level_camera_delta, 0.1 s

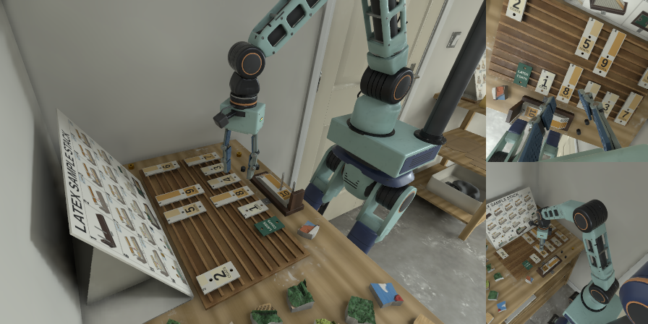R 17 419 614, 0 100 0, -93 0 36, 55. Base. Camera 533, 4 55 84, 100 -7 0

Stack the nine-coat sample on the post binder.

R466509501500518501500 B500500500
